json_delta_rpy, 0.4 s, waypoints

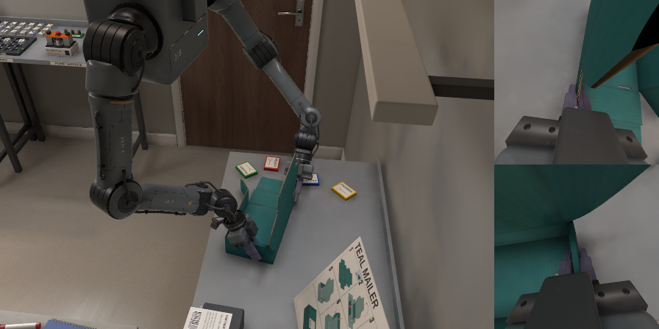R 316 -112 30, 51 -2 -86, 4 -100 5, 16. L 361 160 35, 4 -71 -71, -100 -5 0, 6. Base. Camera 590 -1003 1169, -25 72 -64, 94 33 0

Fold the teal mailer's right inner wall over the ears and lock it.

{"right": {"position": {"x": 0.3, "y": 0.1, "z": -0.6}, "rotation": {"roll": -0.8, "pitch": -0.1, "yaw": -0.3}, "grip": 0.10}, "left": {"position": {"x": 0.2, "y": 0.6, "z": 0.0}, "rotation": {"roll": -0.2, "pitch": -0.1, "yaw": -0.3}, "grip": 0.00}, "base": {"forward": 0.1, "left": -0.1, "turn_left": 0.0}}
